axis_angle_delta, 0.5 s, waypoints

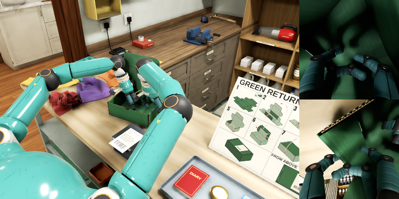R 640 -39 922, 23 -4 -97, 38 92 5, 17, tips 0 -26 141, 12 36 148, -12 -22 97. L 654 86 877, 5 -29 -96, 58 79 -21, 3, tips 0 20 137, 12 -21 146, -12 22 97. Base. Camera -128 -489 1555, 71 44 -55, 51 -86 -2

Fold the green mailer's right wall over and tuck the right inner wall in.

right position: 0.1 0.0 -0.1; rotation: -0.38 0.93 -0.03 0.1; gripper: 1.4; thumb: 0.0 -0.1 -0.2; index: 0.0 -0.6 0.0; middle: 0.0 0.0 0.1
left position: 0.0 0.0 -1.3; rotation: 0.98 -0.17 0.09 1.0; gripper: 0.6; thumb: 0.0 0.1 0.1; index: 0.0 -0.3 0.3; middle: 0.0 0.0 0.0
base: 0.0 0.0 0.0
